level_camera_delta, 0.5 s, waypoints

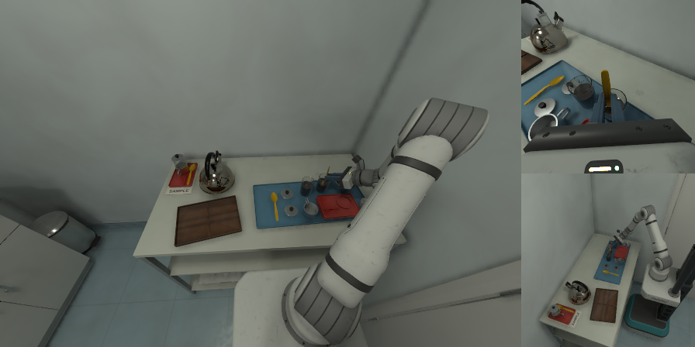R 324 609 563, -61 55 56, 67 -1 74, 10. Base. Camera 1571, 0 72 69, 100 0 0

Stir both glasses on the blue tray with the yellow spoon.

R503500518500500500496 B500500500
